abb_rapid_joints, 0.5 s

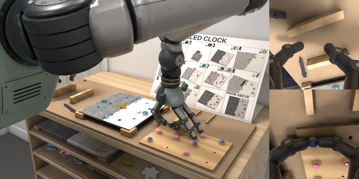R joints 105 35 -122 108 -64 4 -109, 496 -190 19, 0 0 -100, -1 -100 0, 12, tips 0 -17 128, 23 100 131, 0 12 129, -23 100 131. L joints 119 51 -128 110 -70 11 -60, 494 313 91, 0 0 -100, 91 -42 0, 33, tips 0 26 145, 23 -101 131, 0 -25 147, -23 -102 129. Torso joints 707. Base. Camera -210 -577 465, 75 56 -36, 59 -80 -1
T_ROB_R: MoveAbsJ [104.6,34.8,-122.0,107.8,-64.2,4.1,-108.7], vmax, fine, tool0;
T_ROB_R: g_MoveTo 11.6;
T_ROB_R: Set_thumb [0.0,-17.3,127.9];
T_ROB_R: Set_index [23.0,99.9,131.3];
T_ROB_R: Set_middle [0.0,12.1,129.1];
T_ROB_R: Set_ring [-23.0,100.2,131.1];
T_ROB_L: MoveAbsJ [119.1,51.4,-128.2,110.5,-70.0,11.4,-59.9], vmax, fine, tool0;
T_ROB_L: g_MoveTo 33.3;
T_ROB_L: Set_thumb [0.0,26.1,145.4];
T_ROB_L: Set_index [23.0,-100.6,131.0];
T_ROB_L: Set_middle [0.0,-24.9,146.6];
T_ROB_L: Set_ring [-23.0,-102.4,129.3];
Set_torso [706.9];
Set_base [0.0,0.0,0.0];

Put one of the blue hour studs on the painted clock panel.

T_ROB_R: MoveAbsJ [107.3,33.5,-119.8,108.1,-66.6,7.2,-108.6], vmax, fine, tool0;
T_ROB_R: g_MoveTo 0.0;
T_ROB_R: Set_thumb [0.0,-14.5,127.4];
T_ROB_R: Set_index [23.0,88.6,139.9];
T_ROB_R: Set_middle [0.0,9.3,128.8];
T_ROB_R: Set_ring [-23.0,89.2,139.3];
T_ROB_L: MoveAbsJ [119.1,51.4,-128.2,110.5,-70.0,11.5,-59.9], vmax, fine, tool0;
T_ROB_L: g_MoveTo 33.0;
T_ROB_L: Set_thumb [0.0,26.6,145.3];
T_ROB_L: Set_index [23.0,-103.5,128.1];
T_ROB_L: Set_middle [0.0,-25.4,146.6];
T_ROB_L: Set_ring [-23.0,-103.0,129.4];
Set_base [0.2,0.0,0.0];
